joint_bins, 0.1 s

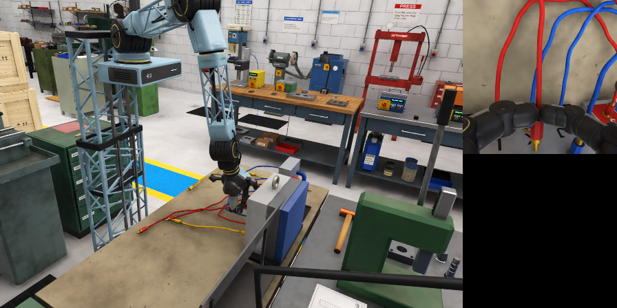R joints 31 70 5 100 -115 -19 3, 657 -185 93, 20 31 -93, 5 94 32, 0, tips 0 -14 159, 30 95 177, 0 9 161, -30 94 177. Torso joints 878. Base. Camera 925 -1160 746, -29 87 -40, 94 34 5

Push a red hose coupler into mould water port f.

126 128 126 127 127 126 130 0 128 128 128 128 128 128 128 128 128 128 128 128 128 128 128 128
